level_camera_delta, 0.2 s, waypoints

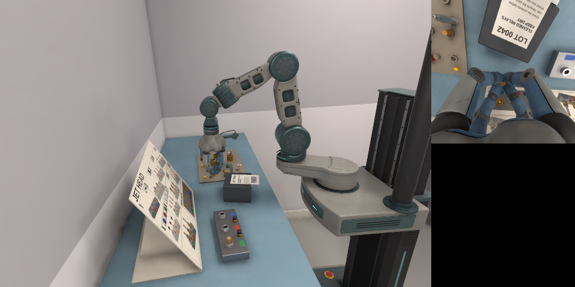R -34 444 872, 0 100 0, -53 0 -85, 7, tips 0 -13 157, 12 0 157, 0 12 157, -13 0 157. Base. Camera 568, -2 35 94, 100 6 0

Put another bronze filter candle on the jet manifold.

R507499445500503500493t500508496i485500491m500486492r515500492 B500500500
